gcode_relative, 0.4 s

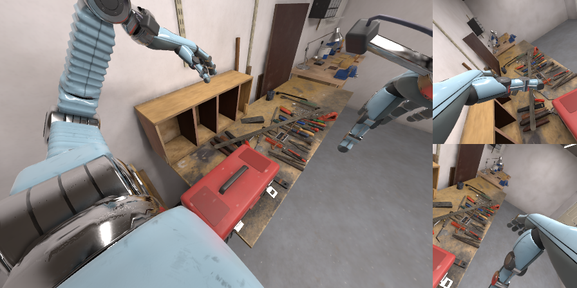R 423 13 500, -9 13 -99, 99 -7 -10, 108, tips 16 23 126, 27 183 112, 6 192 117, -14 184 111, -40 174 82. L 346 424 505, -4 -9 -100, -99 -12 5, 104, tips 95 -68 96, 27 -184 111, 5 -192 117, -15 -186 109, -42 -176 76. Camera 73 57 685, 51 49 -71, 70 -72 0

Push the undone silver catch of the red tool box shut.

T1 G91 G1 X-9.2 Y-3.1 Z-61.8 A11.0 B9.5 C-4.4 S108.0
T1 M100 (little) -0.7 1.6 -2.6
T2 G91 G1 X33.7 Y-14.0 Z-51.7 A-6.5 B3.4 C9.9 S101.9
T2 M100 (thumb) 6.0 -2.3 -8.6
